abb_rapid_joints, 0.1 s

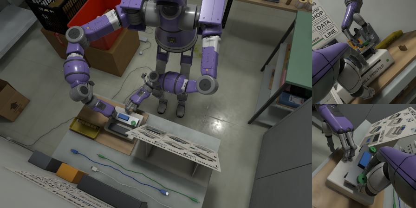R joints 107 57 -93 82 120 -61 -67, 526 -242 109, -1 -2 -100, 17 98 -2, 10, tips 15 30 124, 15 66 125, 6 43 70, -10 41 62. L joints 88 12 -109 108 -16 -71 97, 447 -152 52, 45 -26 -85, -73 43 -52, 60, tips 15 -10 124, 24 -85 125, 7 -85 125, -10 -40 66. Torso joints 432. Base. Camera 887 151 1086, -43 -15 -89, -22 97 -6
T_ROB_R: MoveAbsJ [107.0,56.8,-93.3,81.5,120.2,-61.0,-66.6], vmax, fine, tool0;
T_ROB_R: g_MoveTo 9.9;
T_ROB_R: Set_thumb [14.7,29.7,123.7];
T_ROB_R: Set_index [15.4,66.0,125.0];
T_ROB_R: Set_middle [6.3,43.2,70.3];
T_ROB_R: Set_ring [-10.3,40.6,62.2];
T_ROB_L: MoveAbsJ [88.5,12.2,-109.1,108.2,-15.7,-70.7,96.6], vmax, fine, tool0;
T_ROB_L: g_MoveTo 59.9;
T_ROB_L: Set_thumb [15.0,-9.6,124.0];
T_ROB_L: Set_index [24.2,-84.5,125.0];
T_ROB_L: Set_middle [6.5,-84.5,125.3];
T_ROB_L: Set_ring [-9.8,-40.2,65.8];
Set_torso [431.7];
Set_base [0.0,0.0,0.0];

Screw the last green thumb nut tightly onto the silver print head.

T_ROB_R: MoveAbsJ [109.9,63.5,-98.2,94.5,106.8,-44.6,-34.9], vmax, fine, tool0;
T_ROB_R: g_MoveTo 0.0;
T_ROB_R: Set_thumb [15.8,38.4,121.3];
T_ROB_R: Set_index [16.4,54.2,122.2];
T_ROB_R: Set_middle [6.3,43.2,67.4];
T_ROB_R: Set_ring [-10.3,40.6,59.2];
T_ROB_L: MoveAbsJ [88.5,12.2,-109.1,108.1,-15.6,-70.7,96.5], vmax, fine, tool0;
T_ROB_L: g_MoveTo 59.5;
T_ROB_L: Set_thumb [15.0,-9.7,124.0];
T_ROB_L: Set_index [23.7,-84.5,125.0];
T_ROB_L: Set_middle [6.9,-83.7,125.3];
T_ROB_L: Set_ring [-9.8,-40.3,65.7];
Set_base [0.1,0.0,0.0];
